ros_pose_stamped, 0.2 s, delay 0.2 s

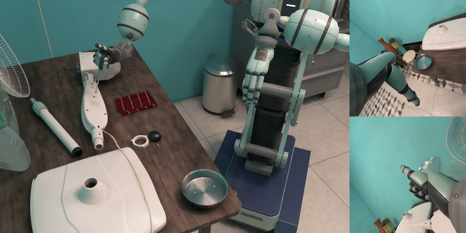R 519 -569 263, 77 63 1, 59 -72 36, 0, tips 69 93 80, 22 40 61, 5 39 59, -12 36 55. L 517 -42 298, 0 0 -100, -100 0 0, 96, tips 15 12 123, 21 -106 124, 4 -106 125, -13 -107 122. Camera 1496 97 982, -71 -29 -64, -38 93 0
right_pose: {position: {x: 0.5191, y: -0.5686, z: 0.2631}, orientation: {x: -0.610, y: -0.354, z: -0.700, w: 0.112}}
right_gripper: {position: 0.0000}
right_thumb: {thumb_x: 0.0691, thumb_y: 0.0932, thumb_z: 0.0797}
right_index: {index_x: 0.0222, index_y: 0.0401, index_z: 0.0613}
right_middle: {middle_x: 0.0050, middle_y: 0.0388, middle_z: 0.0591}
right_ring: {ring_x: -0.0117, ring_y: 0.0364, ring_z: 0.0550}
left_pose: {position: {x: 0.5173, y: -0.0418, z: 0.2980}, orientation: {x: -0.708, y: 0.706, z: -0.001, w: 0.001}}
left_gripper: {position: 0.0960}
left_thumb: {thumb_x: 0.0151, thumb_y: 0.0120, thumb_z: 0.1231}
left_index: {index_x: 0.0211, index_y: -0.1057, index_z: 0.1242}
left_middle: {middle_x: 0.0040, middle_y: -0.1062, middle_z: 0.1253}
left_ring: {ring_x: -0.0125, ring_y: -0.1069, ring_z: 0.1216}

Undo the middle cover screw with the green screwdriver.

right_pose: {position: {x: 0.5394, y: -0.6058, z: 0.2738}, orientation: {x: -0.623, y: -0.146, z: -0.765, w: -0.079}}
right_thumb: {thumb_x: 0.0642, thumb_y: 0.0961, thumb_z: 0.0799}
right_index: {index_x: 0.0225, index_y: 0.0438, index_z: 0.0573}
right_middle: {middle_x: 0.0050, middle_y: 0.0433, middle_z: 0.0528}
right_ring: {ring_x: -0.0127, ring_y: 0.0394, ring_z: 0.0490}
left_pose: {position: {x: 0.5175, y: -0.0418, z: 0.2979}, orientation: {x: -0.708, y: 0.706, z: -0.001, w: 0.001}}
